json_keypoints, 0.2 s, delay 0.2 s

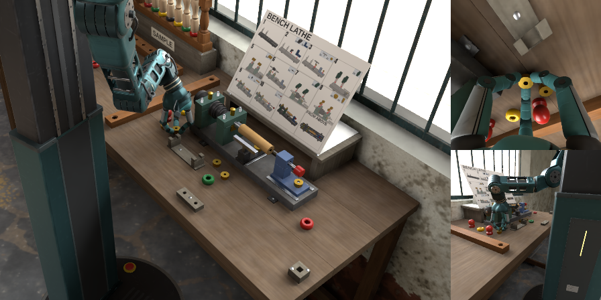R -11 388 19, -1 0 -100, -99 -12 1, 20, tips 0 -18 152, 15 9 152, -16 9 152. Base. Camera 812 -753 1093, -37 68 -64, 84 53 7
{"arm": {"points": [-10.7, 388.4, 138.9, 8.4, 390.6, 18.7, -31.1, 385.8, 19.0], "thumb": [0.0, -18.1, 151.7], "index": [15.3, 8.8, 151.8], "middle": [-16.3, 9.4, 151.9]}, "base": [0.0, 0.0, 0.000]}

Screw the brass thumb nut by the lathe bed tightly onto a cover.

{"arm": {"points": [-1.6, 374.6, 173.4, 10.1, 376.0, 53.4, -14.5, 372.9, 53.5], "thumb": [0.0, 6.6, 137.4], "index": [-15.7, -8.6, 128.7], "middle": [14.7, -8.0, 129.5]}, "base": [-0.1, 0.0, 0.000]}
